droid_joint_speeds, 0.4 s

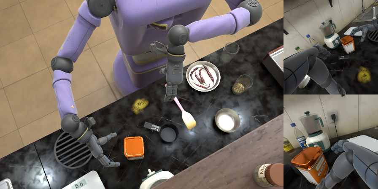R joints 44 52 -15 79 -90 51 -153, 650 -398 85, 23 79 -58, 96 -27 1, 83, tips 17 -18 101, 26 99 103, 7 99 103. L joints 112 0 -84 92 -115 80 -92, 509 -134 201, -3 -22 -97, -98 18 -1, 83, tips 17 17 101, 26 -98 103, 7 -98 103. Torso joints 232. Camera 817 -328 1054, -33 11 -94, 36 93 -2

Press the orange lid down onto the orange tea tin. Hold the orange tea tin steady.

[0.01, 0.03, 0.03, -0.04, 0.06, 0.04, -0.05, 0.00, 0.000, 0.000, 0.000, 0.000, 0.000, 0.000, 0.000, 0.000, 0.000, 0.00, 0.00, 0.00, 0.00, 0.00, 0.00, 0.00, 0.00, 0.000, 0.000, 0.000, 0.000, 0.000, 0.000, 0.000, 0.000, 0.000, 0.000]
